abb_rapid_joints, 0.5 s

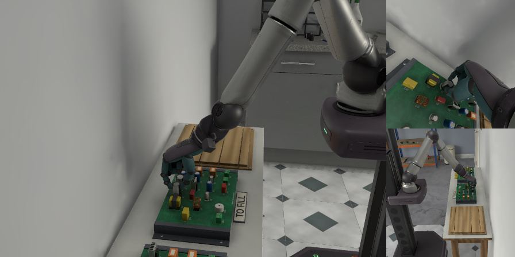R joints -43 45 -11 105 83 -16 -50, 538 249 49, 5 -2 -100, 100 -1 5, 8, tips 15 32 123, 17 64 125, 7 45 63, -10 43 56, -22 42 51. Torso joints 643. Base. Camera 347 1111 586, 15 -91 -39, -99 -17 -1
MoveAbsJ [-42.6,45.4,-11.1,104.6,82.9,-15.8,-50.1], vmax, fine, tool0;
g_MoveTo 7.5;
Set_thumb [14.9,32.1,123.4];
Set_index [16.8,64.5,125.0];
Set_middle [6.7,44.7,62.9];
Set_ring [-10.3,43.0,56.3];
Set_little [-22.3,41.8,51.3];
Set_torso [643.3];
Set_base [0.0,0.0,0.0];

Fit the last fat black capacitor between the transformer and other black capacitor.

MoveAbsJ [-42.2,46.8,-10.7,104.4,79.1,-16.0,-46.2], vmax, fine, tool0;
g_MoveTo 0.0;
Set_thumb [17.4,59.0,112.0];
Set_index [20.5,34.9,112.5];
Set_middle [6.7,44.7,62.8];
Set_ring [-10.6,42.4,55.9];
Set_little [-22.0,41.7,51.5];
